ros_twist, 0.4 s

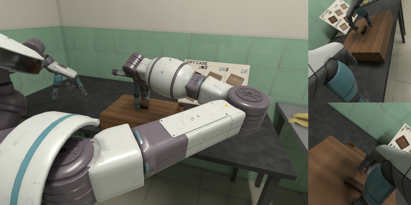R 727 -167 914, 2 -2 -100, 100 -5 2, 81, tips 21 7 153, 30 108 154, 5 109 154. L 612 162 957, 0 0 -100, -59 81 0, 84, tips 21 14 152, 21 -127 154, 9 -54 93. Base. Camera -124 -430 1334, 88 20 -43, 23 -97 3

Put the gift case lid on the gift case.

right_twist: {linear: {x: -0.021, y: -0.023, z: 0.070}, angular: {x: 0.00, y: 0.00, z: 0.02}}
right_gripper: {position: 0.113}
right_thumb: {thumb_x: 0.000, thumb_y: -0.036, thumb_z: 0.000}
right_index: {index_x: 0.000, index_y: 0.031, index_z: 0.000}
right_middle: {middle_x: 0.002, middle_y: 0.034, middle_z: 0.000}
left_twist: {linear: {x: 0.000, y: 0.000, z: 0.000}, angular: {x: 0.00, y: 0.00, z: 0.00}}
left_gripper: {position: 0.084}
left_thumb: {thumb_x: 0.000, thumb_y: 0.000, thumb_z: 0.000}
left_index: {index_x: 0.000, index_y: 0.000, index_z: 0.000}
left_middle: {middle_x: 0.000, middle_y: 0.000, middle_z: 0.000}
cmd_vel: {linear: {x: 0.000, y: 0.000}, angular: {z: 0.000}}
